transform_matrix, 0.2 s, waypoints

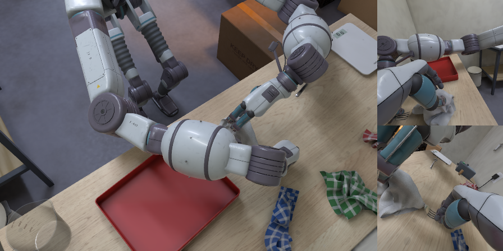R 904 -35 871, 1 0 -100, -4 100 0, 0, tips 16 57 151, 30 55 152, 4 65 155. L 728 -48 942, -28 -33 -90, -30 92 -24, 22, tips 21 -37 153, 30 -79 154, 6 -79 154. Base. Camera 1069 -467 1790, -41 29 -87, 58 82 0
right matrix: -0.999 -0.036 0.007 0.904 -0.036 0.999 0.004 -0.035 -0.008 0.003 -1.000 0.871; gripper: 0.000; thumb: 0.016 0.057 0.151; index: 0.030 0.055 0.152; middle: 0.004 0.065 0.155
left matrix: -0.913 -0.301 -0.276 0.728 -0.206 0.923 -0.326 -0.048 0.353 -0.241 -0.904 0.942; gripper: 0.022; thumb: 0.021 -0.037 0.153; index: 0.030 -0.079 0.154; middle: 0.006 -0.079 0.154
base: 0.000 0.000 0.000

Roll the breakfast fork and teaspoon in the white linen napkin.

right matrix: -0.999 -0.037 0.001 0.905 -0.037 0.999 0.001 -0.036 -0.001 0.001 -1.000 0.861; thumb: 0.025 0.085 0.137; index: 0.028 0.041 0.145; middle: 0.006 0.053 0.149
left matrix: -0.923 -0.293 -0.250 0.727 -0.206 0.924 -0.323 -0.049 0.326 -0.246 -0.913 0.935; index: 0.030 -0.078 0.154
